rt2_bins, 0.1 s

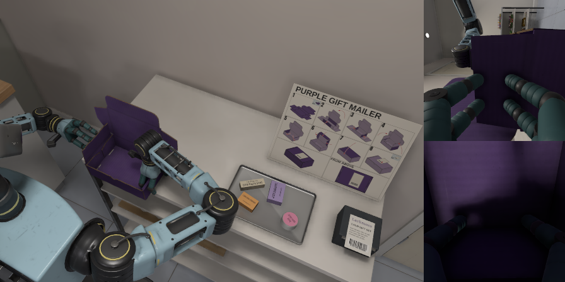R 414 -84 17, 0 1 -100, 100 0 0, 66, tips 18 -41 131, 19 41 131, -19 41 131, -19 -41 131. L 410 161 112, 1 -100 3, 0 -3 -100, 25, tips 18 21 131, 19 -21 131, -19 -21 131, -19 20 131. Base. Camera -44 -490 1029, 56 24 -80, 44 -90 3

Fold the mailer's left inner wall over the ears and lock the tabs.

0 128 128 128 128 128 128 100 128 128 128 128 129 128 128 128 128 128 128 128 128 127 125 141 128 128 195 129 129 128 128 128 128 128 128 128 128 128 128 128 128 128
